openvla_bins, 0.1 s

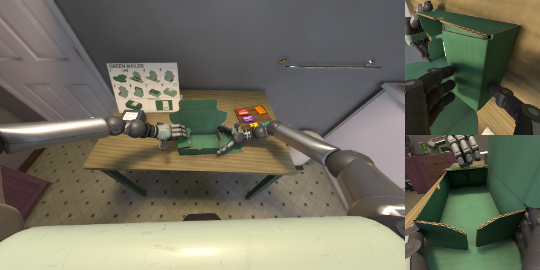R 81 24 754, -96 16 21, 0 -80 60, 126, tips 0 -83 141, 23 81 143, 0 74 145, -23 71 145. L -117 5 724, 67 13 73, -70 42 58, 52, tips 0 36 144, 23 -36 147, 0 -34 147, -23 -35 147. Base. Camera 1459, 0 -59 -80

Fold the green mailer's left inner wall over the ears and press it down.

128 128 128 128 128 128 250 128 128 128 128 128 128 128 128 128 128 128 128 129 128 128 130 122 131 107 128 128 128 128 128 128 128 128 128 128 128 128 128 128 128
